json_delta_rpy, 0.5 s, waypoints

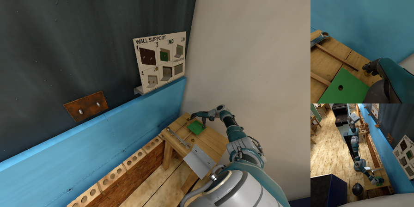R 415 -630 867, 2 14 -99, 99 15 4, 96, tips 15 -10 123, 21 105 125, 4 105 125, -13 106 121, -28 103 103. Base. Head -32 40. Camera 124 -52 1541, 65 -40 -65, -53 -85 0

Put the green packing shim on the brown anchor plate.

{"arm": {"position": {"x": -6.2, "y": -0.1, "z": -51.8}, "rotation": {"roll": -1.2, "pitch": 0.0, "yaw": -1.8}, "thumb": {"thumb_x": -0.1, "thumb_y": -5.7, "thumb_z": -3.2}, "index": {"index_x": 0.7, "index_y": 6.6, "index_z": -3.7}, "middle": {"middle_x": 0.1, "middle_y": 5.6, "middle_z": -2.5}, "ring": {"ring_x": 0.0, "ring_y": 5.0, "ring_z": -1.7}, "little": {"little_x": 0.0, "little_y": 5.2, "little_z": -3.3}}, "head": {"pan": 0.1, "tilt": 0.0}}
